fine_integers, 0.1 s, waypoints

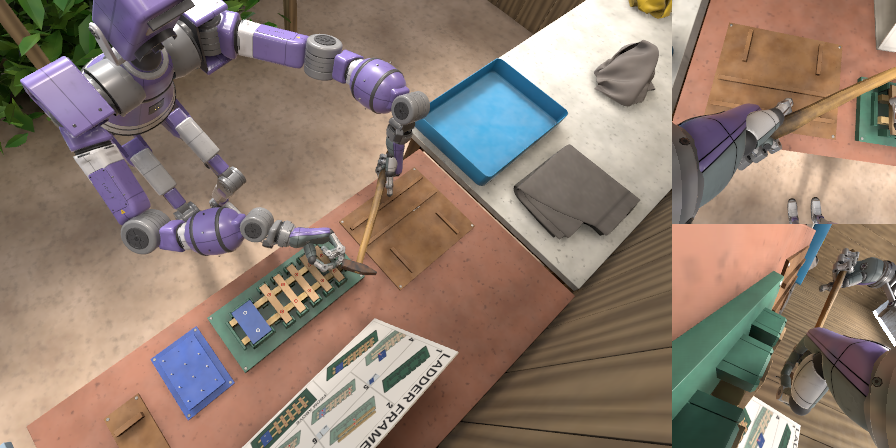R 752 -14 877, 97 -21 -15, 22 98 4, 0, tips 17 40 106, 19 51 108, 7 43 70, -10 41 63. L 638 237 882, -48 -57 -67, -70 -22 68, 0, tips 64 -97 78, 22 -39 64, 5 -41 52, -12 -40 46. Base. Camera 896 -287 1770, -23 36 -90, 75 66 8
75186,-1379,87695,2207,17054,-1249,0,1691,3977,10638,1942,5051,10773,669,4335,7045,-985,4109,6287,63840,23666,88236,19647,-12089,-1470,0,6391,-9686,7820,2229,-3878,6354,543,-4110,5241,-1207,-3989,4635,0,0,0

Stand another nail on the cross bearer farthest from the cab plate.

75180,-1238,86794,2210,17056,-1247,0,1881,4277,10438,2026,4758,10575,670,4333,6842,-985,4109,5987,63869,23630,88274,19542,-12138,-1265,0,6317,-9640,7916,2243,-3928,5849,506,-4468,5224,-1283,-4113,4708,-34,-9,7
